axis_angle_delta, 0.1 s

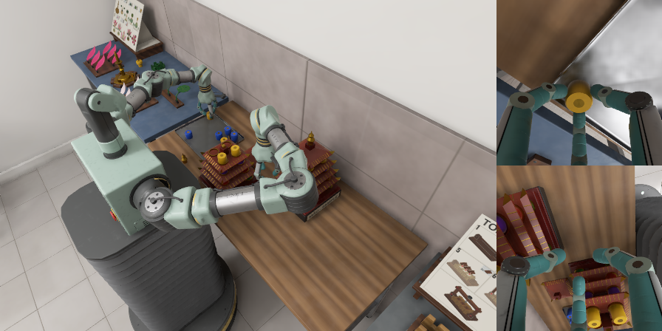R 428 -197 248, 0 -1 -100, -71 70 0, 41, tips 0 -29 146, 25 14 147, -25 14 147. L 597 468 39, -1 0 -100, -31 -95 0, 35, tips 0 25 147, 22 -13 147, -22 -13 147. Base. Camera -65 -787 1118, 39 56 -73, 78 -63 -6

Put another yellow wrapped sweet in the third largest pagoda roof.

right position: 0.0 0.0 0.0; gripper: 4.1; thumb: 0.0 0.0 0.0; index: 0.0 0.0 0.0; middle: 0.0 0.0 0.0
left position: 0.0 0.1 -0.2; rotation: 0.23 -0.92 0.31 0.1; gripper: 1.8; thumb: 0.0 -0.2 0.0; index: -0.2 0.1 0.0; middle: 0.2 0.1 0.0
base: 0.0 0.0 0.0
